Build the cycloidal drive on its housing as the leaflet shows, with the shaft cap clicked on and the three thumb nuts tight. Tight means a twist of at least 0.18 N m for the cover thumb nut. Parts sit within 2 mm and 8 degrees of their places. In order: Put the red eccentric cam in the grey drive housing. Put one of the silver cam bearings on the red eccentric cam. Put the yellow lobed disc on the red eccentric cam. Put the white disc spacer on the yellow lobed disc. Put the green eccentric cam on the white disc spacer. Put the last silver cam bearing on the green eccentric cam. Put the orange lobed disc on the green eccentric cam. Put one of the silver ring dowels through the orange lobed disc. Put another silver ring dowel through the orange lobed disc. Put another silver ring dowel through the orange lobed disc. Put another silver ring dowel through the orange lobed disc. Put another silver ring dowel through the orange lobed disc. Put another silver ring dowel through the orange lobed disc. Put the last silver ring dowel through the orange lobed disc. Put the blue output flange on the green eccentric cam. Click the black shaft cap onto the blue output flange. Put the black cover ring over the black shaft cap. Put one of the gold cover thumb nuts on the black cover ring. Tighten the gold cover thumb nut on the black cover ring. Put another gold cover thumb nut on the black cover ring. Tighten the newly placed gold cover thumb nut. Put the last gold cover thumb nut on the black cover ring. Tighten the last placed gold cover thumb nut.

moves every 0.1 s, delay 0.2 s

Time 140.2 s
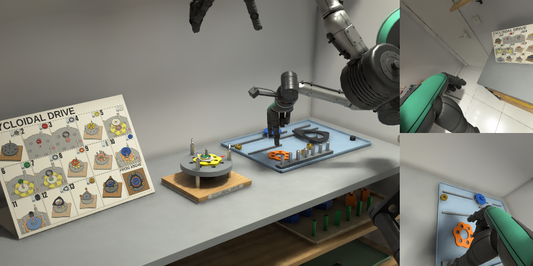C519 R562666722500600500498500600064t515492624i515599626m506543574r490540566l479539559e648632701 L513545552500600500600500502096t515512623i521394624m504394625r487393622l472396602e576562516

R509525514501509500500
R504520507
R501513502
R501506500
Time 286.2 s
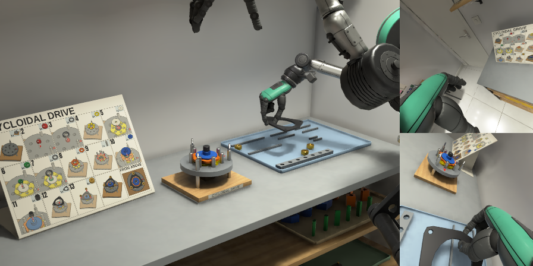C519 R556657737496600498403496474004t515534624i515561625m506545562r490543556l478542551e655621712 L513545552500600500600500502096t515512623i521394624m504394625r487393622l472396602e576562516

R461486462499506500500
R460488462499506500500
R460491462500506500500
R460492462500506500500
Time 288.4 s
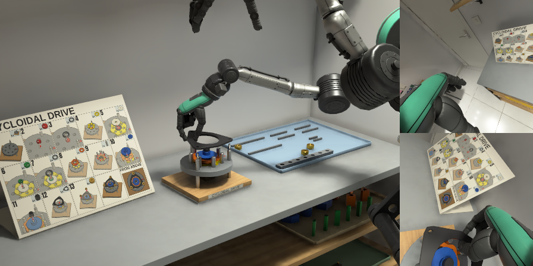C519 R494650678500600500400500504004t515534624i515561625m506545562r490543556l478542551e599621696 L513545552500600500600500502096t515512623i521394624m504394625r487393622l472396602e576562516

R500503500500500499500
R500503500
R501503500
R501504500
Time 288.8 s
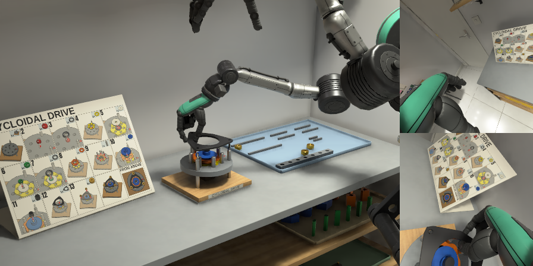C519 R494651679501600500400501504004t515534624i515561625m506545562r490543556l478542551e599621696 L513545552500600500600500502096t515512623i521394624m504394625r487393622l472396602e576562516

R501504499
R500504500
hold
R500501501
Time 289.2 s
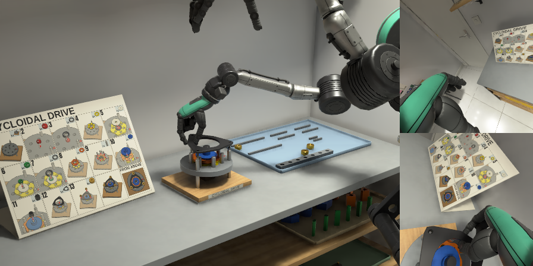C519 R494653678501600500400501504004t515534624i515561625m506545562r490543556l478542551e599622695 L513545552500600500600500502096t515512623i521394624m504394625r487393622l472396602e576562516

R500500500
R500500500
R500500499
R501501500
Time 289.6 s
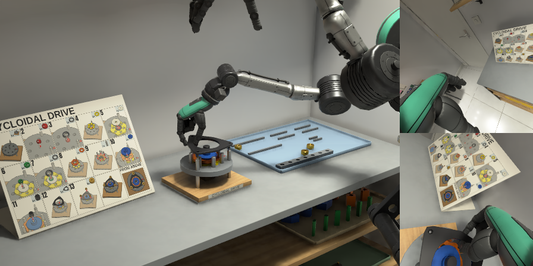C519 R494654679501600500400501504004t515534624i515561625m506545562r490543556l478542551e599622695 L513545552500600500600500502096t515512623i521394624m504394625r487393622l472396602e576562516

hold
R500500502
hold
R499500501
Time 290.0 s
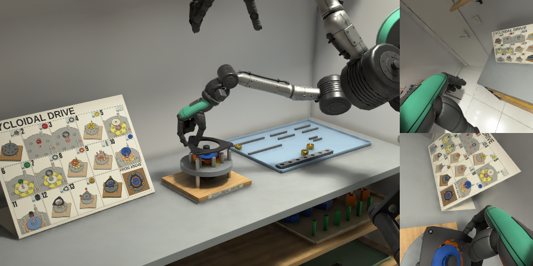C519 R494654679501600500400501504004t515534624i515561625m506545562r490543556l478542551e599622695 L513545552500600500600500502096t515512623i521394624m504394625r487393622l472396602e576562516

R499500500
hold
R500501499
R501503499
R501504500
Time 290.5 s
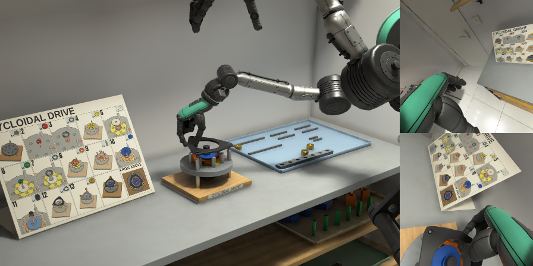C519 R494654679501600500400501504004t515533624i515561625m506545562r490543556l478542551e599622695 L513545552500600500600500502096t515512623i521394624m504394625r487393622l472396602e576562516

R500504500
R500504500
R501505500
R501505500
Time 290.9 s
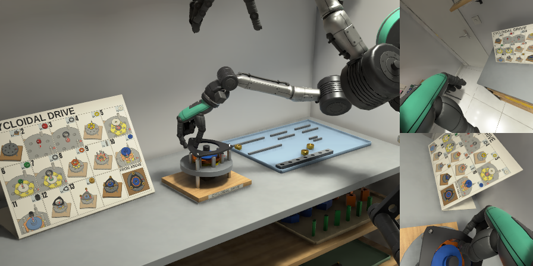C519 R494656679501600500400501504004t515533624i515561625m506545562r490543556l478542551e600622695 L513545552500600500600500502096t515512623i521394624m504394625r487393622l472396602e576562516

R500504500
R500503500
R500503500
hold
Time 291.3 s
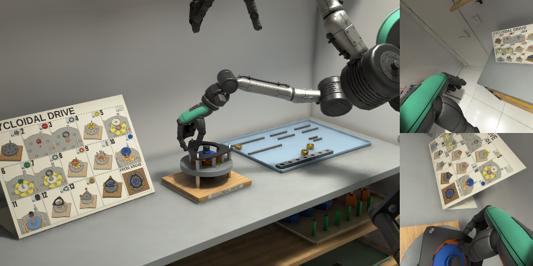C519 R494658679501600500400501504004t515534624i515561625m506545562r490543556l478542551e600623695 L513545552500600500600500502096t515512623i521394624m504394625r487393622l472396602e576562516

R500501500
hold
hold
Rt501507498i501494498
Rt500502499i500498499
